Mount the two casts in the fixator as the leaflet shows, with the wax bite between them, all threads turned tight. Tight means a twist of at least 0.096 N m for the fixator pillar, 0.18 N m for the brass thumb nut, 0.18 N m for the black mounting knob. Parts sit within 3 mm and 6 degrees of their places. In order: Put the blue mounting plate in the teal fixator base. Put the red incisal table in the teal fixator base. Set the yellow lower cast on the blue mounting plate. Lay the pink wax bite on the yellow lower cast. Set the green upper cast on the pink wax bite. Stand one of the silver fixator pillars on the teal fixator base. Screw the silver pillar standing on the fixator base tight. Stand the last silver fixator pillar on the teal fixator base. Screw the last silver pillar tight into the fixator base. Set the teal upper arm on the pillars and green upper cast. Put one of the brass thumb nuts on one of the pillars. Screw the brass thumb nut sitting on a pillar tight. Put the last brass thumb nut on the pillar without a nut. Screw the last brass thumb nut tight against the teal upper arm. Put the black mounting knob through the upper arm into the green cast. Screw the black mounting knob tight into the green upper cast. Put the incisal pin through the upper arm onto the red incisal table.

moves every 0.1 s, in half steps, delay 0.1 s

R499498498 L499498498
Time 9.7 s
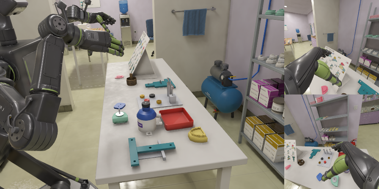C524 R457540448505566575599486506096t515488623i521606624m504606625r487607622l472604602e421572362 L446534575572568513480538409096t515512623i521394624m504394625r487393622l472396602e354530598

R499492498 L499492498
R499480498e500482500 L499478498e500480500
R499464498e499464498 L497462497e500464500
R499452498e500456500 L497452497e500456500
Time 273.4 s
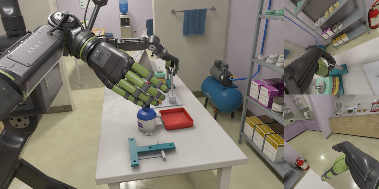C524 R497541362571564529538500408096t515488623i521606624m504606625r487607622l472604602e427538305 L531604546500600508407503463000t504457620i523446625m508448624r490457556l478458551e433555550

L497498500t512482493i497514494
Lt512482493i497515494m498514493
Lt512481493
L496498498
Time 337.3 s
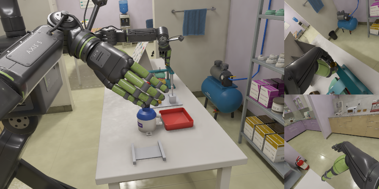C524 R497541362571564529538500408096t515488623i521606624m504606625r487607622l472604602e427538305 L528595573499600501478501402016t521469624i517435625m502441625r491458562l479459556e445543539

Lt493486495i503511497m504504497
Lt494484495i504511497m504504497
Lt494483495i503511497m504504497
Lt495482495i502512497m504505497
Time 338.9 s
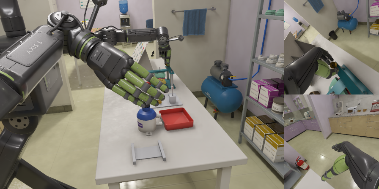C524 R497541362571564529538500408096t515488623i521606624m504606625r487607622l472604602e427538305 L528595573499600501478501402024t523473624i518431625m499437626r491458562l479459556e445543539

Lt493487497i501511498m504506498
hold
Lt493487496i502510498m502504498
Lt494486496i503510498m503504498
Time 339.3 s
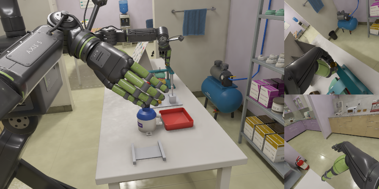C524 R497541362571564529538500408096t515488623i521606624m504606625r487607622l472604602e427538305 L528595573499600501478501402017t520469624i517435625m503440625r491458562l479459556e445543539

Lt494485495i504511497m504504497
Lt494484495i504511497m505504497
Lt495483495i503512497m504505497
Lt496482495i501512497m503506497
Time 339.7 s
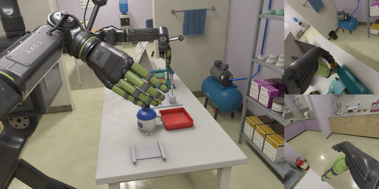C524 R497541362571564529538500408096t515488623i521606624m504606625r487607622l472604602e427538305 L528595573499600501478501402018t515470624i523437625m507437625r491458562l479459556e445543539

Li500511497
Lt497499500i502501500m502499500
Lt498502500i504499500m501497500
Lt498503500i504497500m501495500
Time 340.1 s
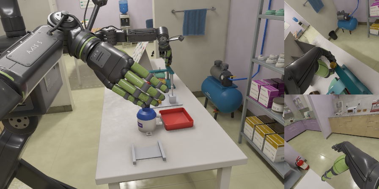C524 R497541361571564529538500408096t515488623i521606624m504606625r487607622l472604602e427538305 L528595573499600501478501402018t509470624i528441625m512434626r491458562l479459556e445543539

Lt501503500i501496500m498497500
Lt507503500i495494500m492500500
Lt513502500i490493500m488505500
Lt514500500i488494500m489507500
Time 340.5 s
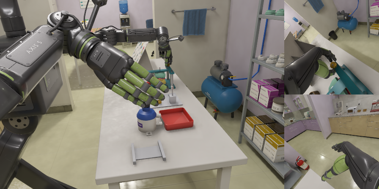C524 R497541362571564529538500408096t515488623i521606624m504606625r487607622l472604602e427538305 L528595573499600501478501402026t510474625i529436625m510430626r491458562l479459556e445543539

Lt509497500i491498500m494507500
Lt502490498i496505499m500508498
Lt497484496i499511498m503509497
Lt496483496i500512498m504509497
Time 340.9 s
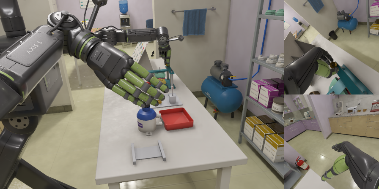C524 R497541362571564529538500408096t515488623i521606624m504606625r487607622l472604602e427538305 L528595573499600501478501402020t523471624i517432625m499439625r491458562l479459556e445543539

Lt493487497i501510498m503505499
Li502510498m503504499
Lt493487496i503510498m503504498
Lt493485495i504510497m504504497
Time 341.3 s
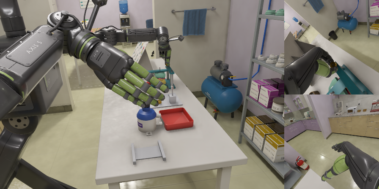C524 R497541362571564529538500408096t515488623i521606624m504606625r487607622l472604602e427538305 L528595573499600501478501402017t520469625i517435625m502440626r491458562l479459556e445543539

Li504511497m505504497
Lt495483495i503511497m505505497
Lt496482495i502511497m504506497
Li501511497
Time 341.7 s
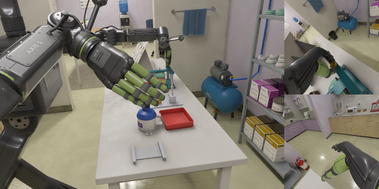C524 R497541362571564529538500408096t515488623i521606624m504606625r487607622l472604602e427538305 L528595573499600501478501402018t513470624i524438625m509436626r491458562l479459556e445543539

Lt500482495m500507497
Lt503488497i499505499m499505498
Lt500498499i502500500m500499499
Lt498504500i504497500m501496499
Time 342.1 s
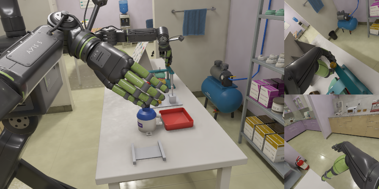C524 R497541361571564529538500408096t515488623i521606624m504606625r487607622l472604602e427538305 L528595573499600501478501402016t508469624i528441624m512434626r491458562l479459556e445543539

Lt499504500i503496500m500496500
Lt502504500i500495500m497498500
Lt505503500i496495500m494500500
Lt507502500i495495500m493502500
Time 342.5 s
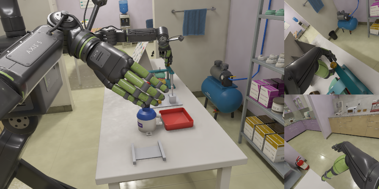C524 R497541362571564529538500408096t515488623i521606624m504606625r487607622l472604602e427538305 L527595573499600501478501402024t508473624i531437625m512430625r491458562l479459556e445543539

Lt499500500i501500500m501500500
Lt501501500i499498501m501499500r500501501l500500501
Lt502501500i497497501m500499500r500502504l500502503
hold
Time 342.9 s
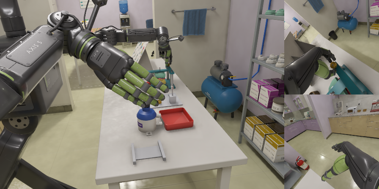C524 R497541362571564529538500408096t515488623i521606624m504606625r487607622l472604602e427538305 L528595573499600501478501402027t511474624i529434625m509431625r491458562l479459556e445543539

Lt502495500i497506500m498505500
L497500500t501495500i499506500
Lt501495500i499506500m500505500
L497500500t500501500i500504500m500505500
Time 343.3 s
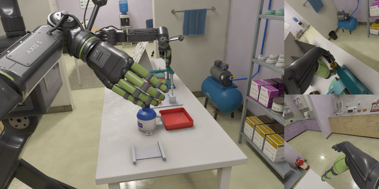C524 R497541362571564529538500408096t515488623i521606624m504606625r487607622l472604602e427538305 L528595573499600501478501402022t515472624i524436626m506434625r491460566l478461559e445543539

Lt501500500i500502500m500501500
Lt501494499i499504499m500502499r499500499
Lt501488497i499505498m500503498r499500497l501499498
Lt501484495i498507497m500506497r500500497
Lt501486496r500500497l501499497
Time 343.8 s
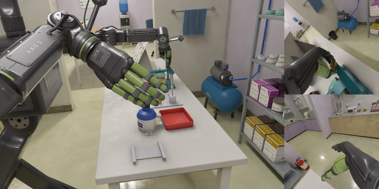C524 R497541362571564529538500408096t515488623i521606624m504606625r487607622l472604602e427538305 L528596573499600501478501402019t515471624i524437626m506436625r490460564l479461558e445543539

Lt501486496i499509498m500506498r500500497
Lr500500497l500500498
Lr500500497l500500498
hold
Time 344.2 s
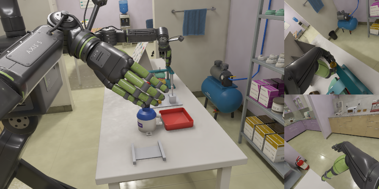C524 R497541362571564529538500408096t515488623i521606624m504606625r487607622l472604602e427538305 L527596573499600501478501402018t515470624i525437626m506436625r490460561l479460555e445543539

Lr500499497l500499498
hold
hold
Lr500499498l500499498
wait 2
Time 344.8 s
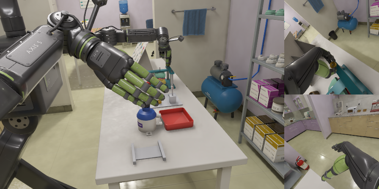C524 R497541362571564529538500408096t515488623i521606624m504606625r487607622l472604602e427538305 L528596573499600501478501402018t515470624i525438626m506437625r490459557l478459552e445543539

L496498498r499498499
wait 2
Li498508498m500507498r500500501
Lt500498499i501500499m499500499r500501501l500500501
Lt500505500i503496500m498496500r500501502l500501502
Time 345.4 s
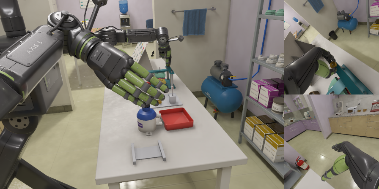C524 R497541362571564529538500408096t515488623i521606624m504606625r487607622l472604602e427538305 L527596573499600502478501402018t515470624i525437626m507436625r490457556l478458551e445543539

L497500500t501504500i502496500m497497500r500501502
Lt504503500i498496500m496499500r500500502l501501502
Lt506501500i496497500m495502500r500500502l501500502
Lt506500500i495498500m495503500
